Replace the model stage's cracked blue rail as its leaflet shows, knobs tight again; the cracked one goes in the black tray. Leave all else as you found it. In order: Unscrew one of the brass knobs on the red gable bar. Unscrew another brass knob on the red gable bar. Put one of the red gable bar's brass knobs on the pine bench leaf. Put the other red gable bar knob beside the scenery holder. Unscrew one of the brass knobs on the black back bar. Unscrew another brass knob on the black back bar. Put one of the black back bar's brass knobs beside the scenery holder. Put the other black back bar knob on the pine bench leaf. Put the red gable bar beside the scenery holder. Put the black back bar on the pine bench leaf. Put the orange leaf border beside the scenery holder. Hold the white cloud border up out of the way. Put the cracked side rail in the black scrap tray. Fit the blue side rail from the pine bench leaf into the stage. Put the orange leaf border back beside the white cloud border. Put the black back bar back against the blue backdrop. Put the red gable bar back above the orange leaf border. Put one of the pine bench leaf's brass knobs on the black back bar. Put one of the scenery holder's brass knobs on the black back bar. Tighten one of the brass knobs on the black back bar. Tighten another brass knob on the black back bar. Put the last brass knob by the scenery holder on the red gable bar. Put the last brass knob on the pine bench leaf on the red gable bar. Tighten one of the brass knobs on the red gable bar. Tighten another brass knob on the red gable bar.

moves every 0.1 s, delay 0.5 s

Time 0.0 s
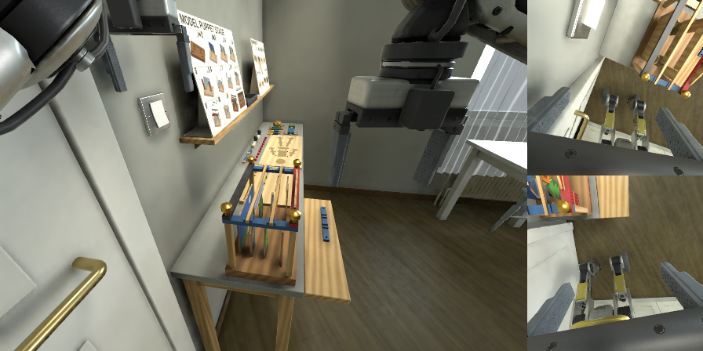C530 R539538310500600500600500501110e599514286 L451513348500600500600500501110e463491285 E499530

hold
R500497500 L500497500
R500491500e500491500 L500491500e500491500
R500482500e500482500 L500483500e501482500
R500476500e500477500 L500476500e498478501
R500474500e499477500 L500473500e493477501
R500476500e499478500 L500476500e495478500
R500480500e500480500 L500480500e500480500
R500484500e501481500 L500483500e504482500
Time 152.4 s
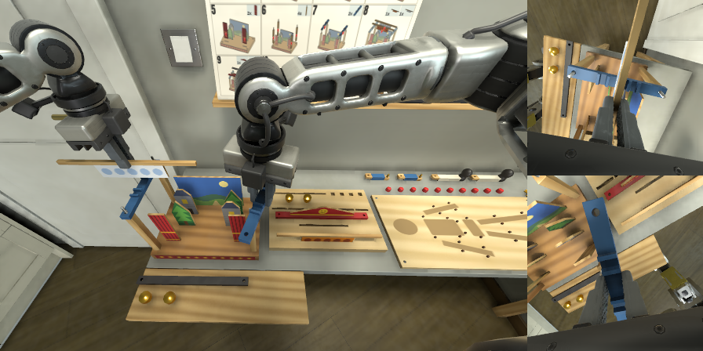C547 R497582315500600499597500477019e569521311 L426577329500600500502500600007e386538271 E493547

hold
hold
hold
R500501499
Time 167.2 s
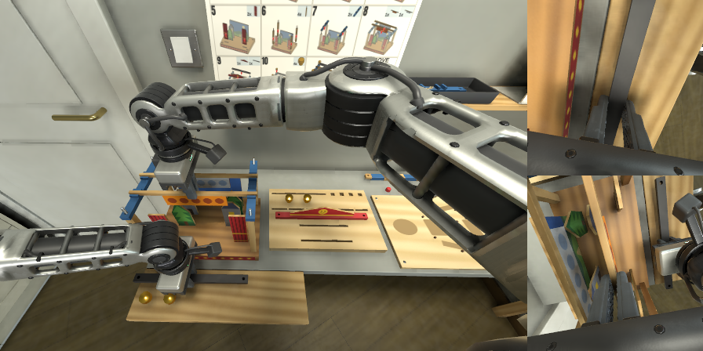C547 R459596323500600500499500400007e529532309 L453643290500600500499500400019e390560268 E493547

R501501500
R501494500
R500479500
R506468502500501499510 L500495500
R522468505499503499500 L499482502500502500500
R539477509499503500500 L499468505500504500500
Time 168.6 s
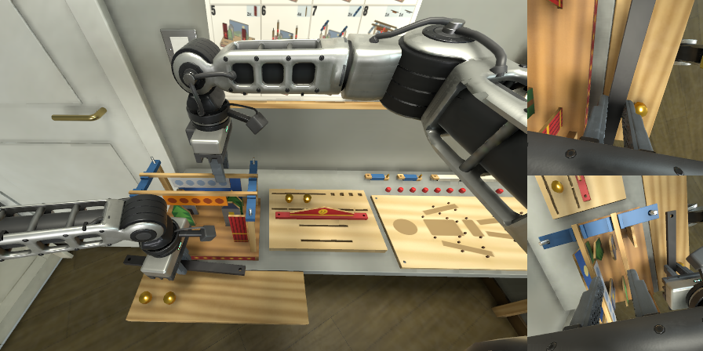C547 R483583328500600500497500400032e557525313 L453621294500600501489501401019e386548269 E493547

R550532507 L506465539
R547535507500501500500 L506477549500498500500
R545537506500502500500 L505487554
R543538506500503500500 L503495557501500500500
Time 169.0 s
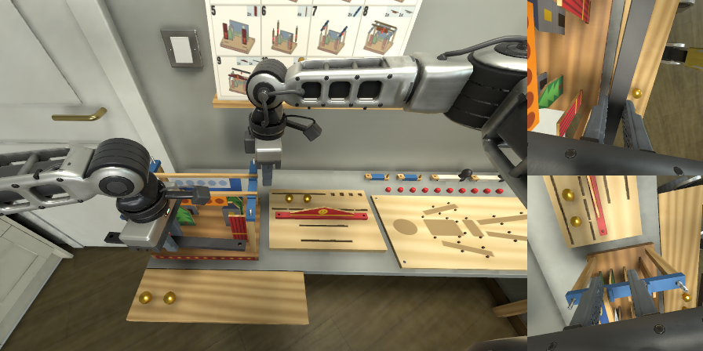C547 R507593332500600500503500400032e578530310 L455596298500600501496501400019e387537274 E493547

R538538505500503499500 L503500557501501500500
R531535504500502499500 L502504555501501500500e528498519
R520530503500501500500e505508495 L502508550501501500500e529499517
R511521502 L501512540e526503514
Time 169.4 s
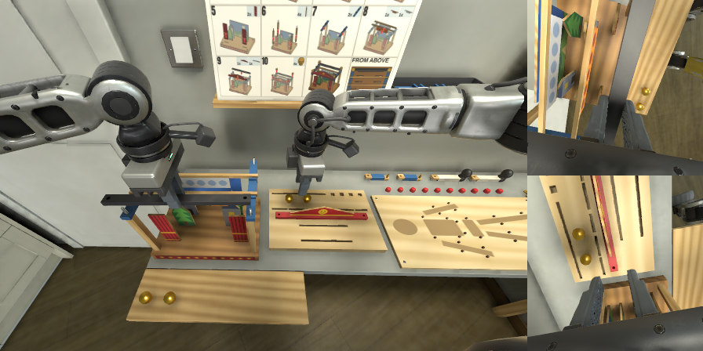C547 R529607335500600500503500400032e593536302 L457582316500600499501499400019e396532282 E493547

R504510500 L500515526502501501500
L500514514
L500509506
R500500500500501500500 L499503501500500500500
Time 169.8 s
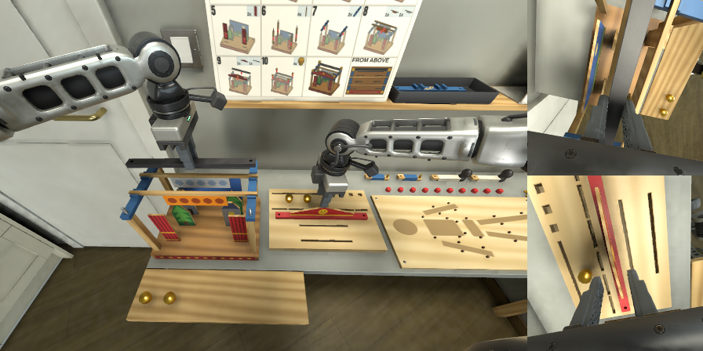C547 R544623337500600499499499400032e598542298 L459582340500600499500499400019e409532291 E493547

L499501500
hold
L500500500
L500500500
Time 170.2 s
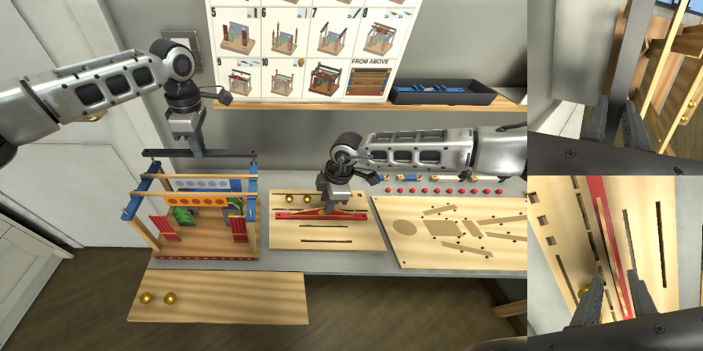C547 R546628337500600500499500400032e598543298 L459588350500600500499500400019e414534294 E493547

L500502500
L500504500
L500505500
L500505500
L500505500
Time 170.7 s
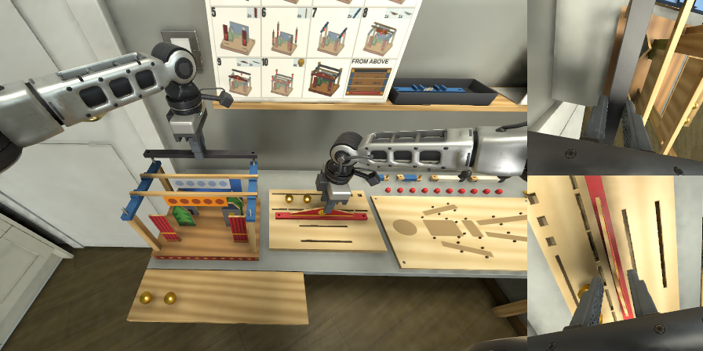C547 R546628337500600500498500400032e598543298 L459589350500600500499500400019e414535294 E493547

L500506500
L500506500
L500506500
L500506500
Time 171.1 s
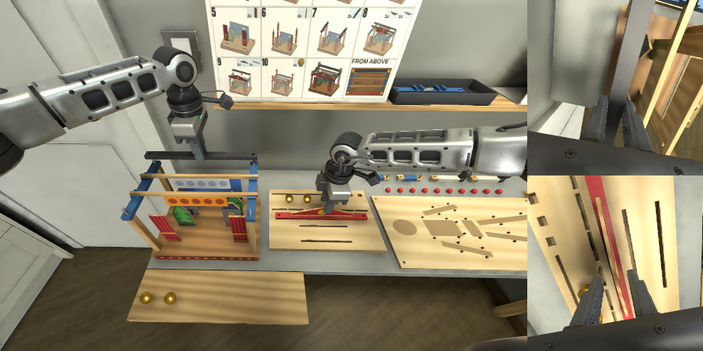C547 R546628337500600500498500400032e598543298 L459591350500600500499500400019e414536294 E493547

L499506500
L500500500500500500500
hold
L500500500
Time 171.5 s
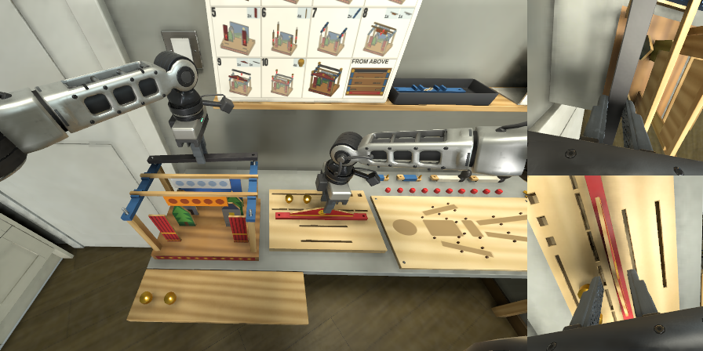C547 R546628337500600500498500400032e598543298 L459593350501600500499500400019e414537293 E493547

hold
hold
hold
hold
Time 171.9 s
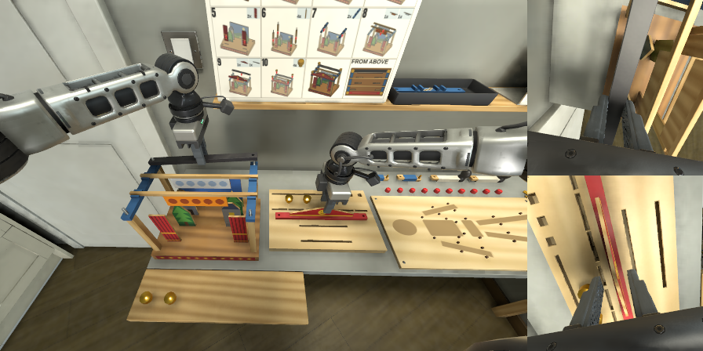C547 R546628337500600500498500400032e598543298 L459593350501600500499500400019e414537293 E493547

L500502500
L500504500
L500507500
L500509500
L500500501
L499500500
hold
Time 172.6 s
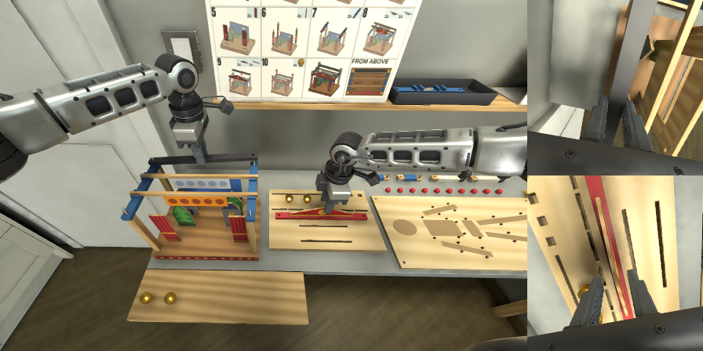C547 R546628337500600500498500400032e598543298 L459593350501600500499500400019e414537293 E493547

hold
hold
hold
L500501500
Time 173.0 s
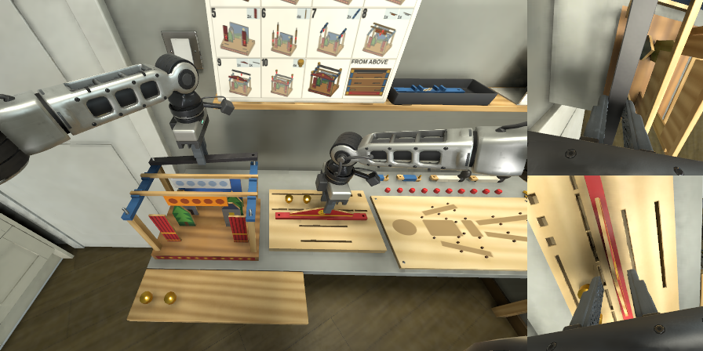C547 R546628337500600500498500400032e598543298 L459593350501600500499500400019e414537293 E493547

L500500500
L500499499
L500499499500500501500
L501499499500501501500
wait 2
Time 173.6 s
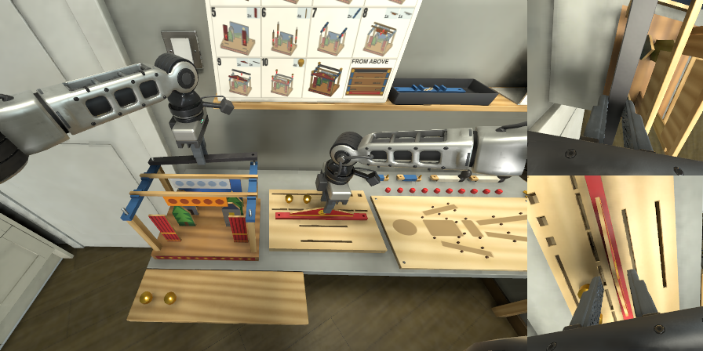C547 R546628337500600500498500400032e598543298 L459593350501600500499500400019e414537293 E493547

L500502500
L500504500
L500506500
L500506500
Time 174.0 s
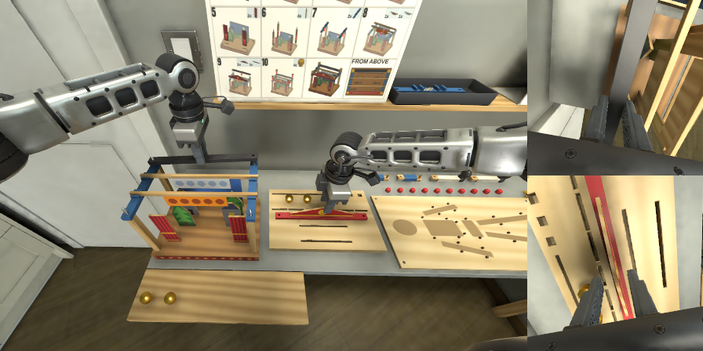C547 R546628337500600500498500400032e598543298 L459593350500600500498500400019e414537293 E493547

L500506500
L500506500
L501505500
hold
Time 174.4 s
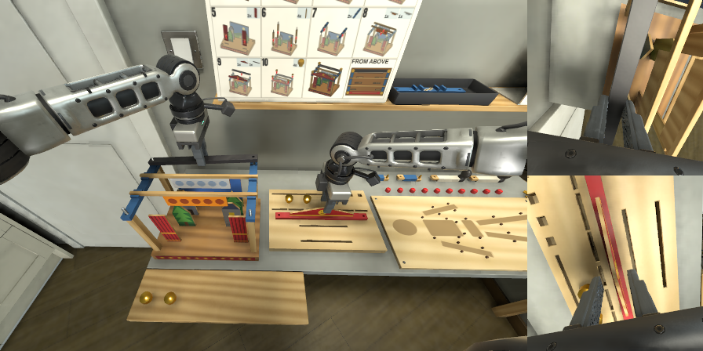C547 R546628337500600500498500400032e598543298 L459594350499600500498500400019e414538294 E493547

L500503500
hold
L500500500500500500500
hold
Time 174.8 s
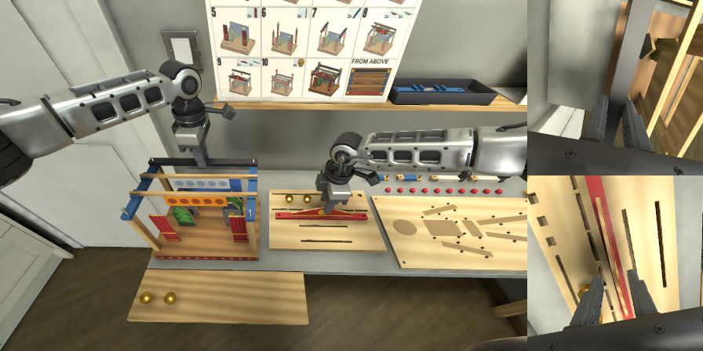C547 R546628337500600500498500400032e598543298 L459596350499600500498500400019e415539294 E493547

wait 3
R499510500 L500501500500500500515
R499520500 L500502500500500500513
R499525499 L500502500
R499525500 L500498500
R499523500 L500484500
R500519500 L499471497500499500504
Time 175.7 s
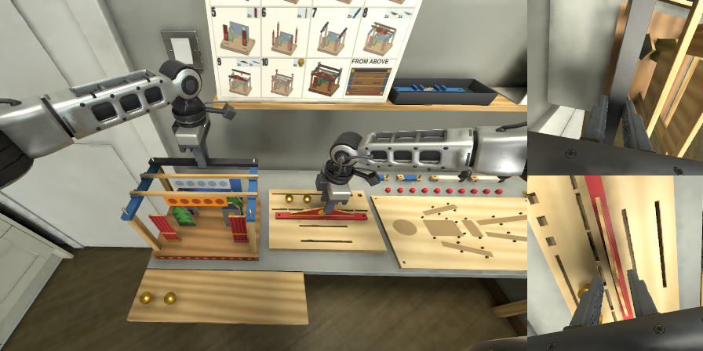C547 R546628337500600500499500400032e598543298 L459596350499600500498500400019e415539294 E493547

R500512500 L497476480500497500500
R500505500501501500479 L495489461500495500500
L494497449500493500500e466501480
R500500499500500500500 L493500444499492500500e467500478
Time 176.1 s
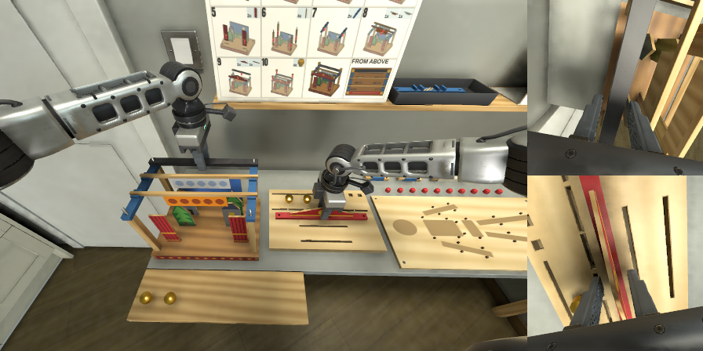C547 R545639337500600499499499400032e594549299 L459595350499600500498500400032e414538293 E493547

L492504443499492499500e467502475
R500500500 L491508444499492499500
L490516447499492500500
R500498501 L489524451499492500500
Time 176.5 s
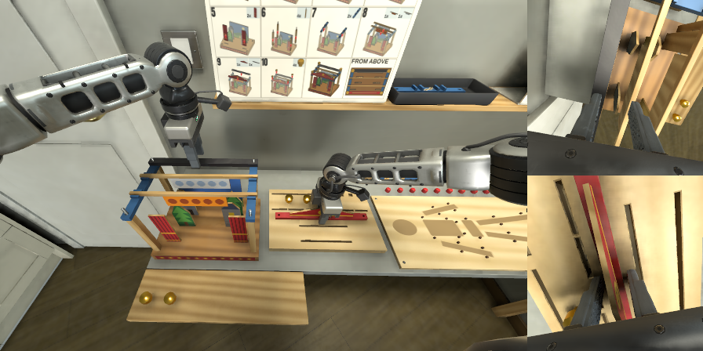C547 R545644337500600500498500400019e593551299 L458587338499600501503501400036e404536288 E493547

R500490500 L488534457499493500500
R500483500 L486541464499493500500
R500487501 L486545468499491500500
R500495500 L487546470499489500500
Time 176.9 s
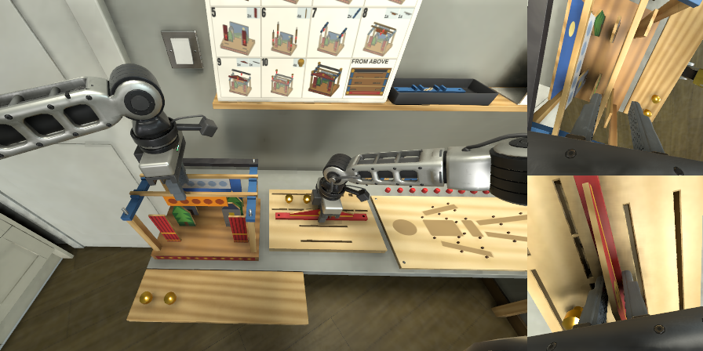C547 R545644337500600500498500400019e594551299 L454589314500600501515501401036e390537277 E493547

L487546471500487500500
L488546472500485500500e492514478
L490545476500486500500e496513483
L492542482500488500500
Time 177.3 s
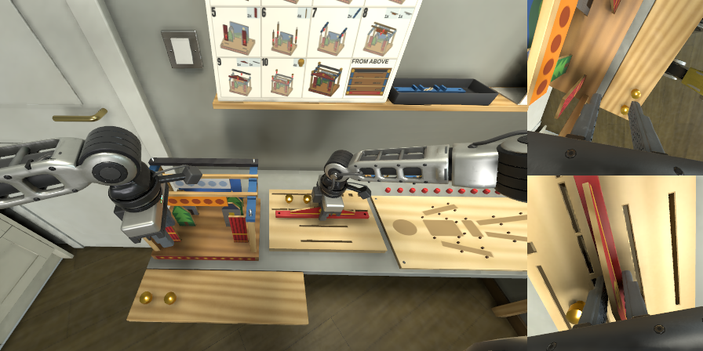C547 R545639337500600500498500400019e595549299 L449605296499600500527500404036e383545265 E493547

L495534488500493500500
L498525494500497500500
L499513498
L500504500
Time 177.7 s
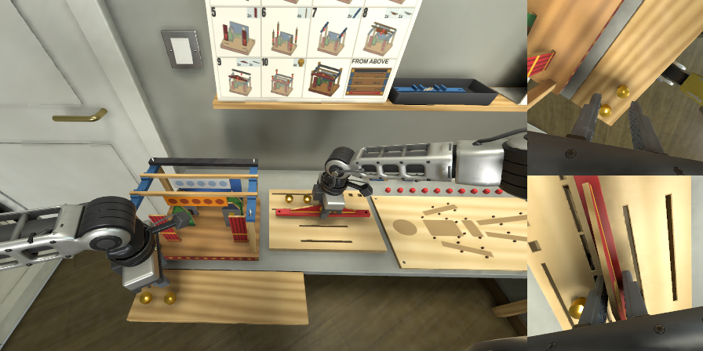C547 R545639337500600500498500400019e595548299 L443625284499600500546500411036e380552256 E493547

L500500500
R500500500
R500498500 L500501500
R499486499500499500500 L500509501
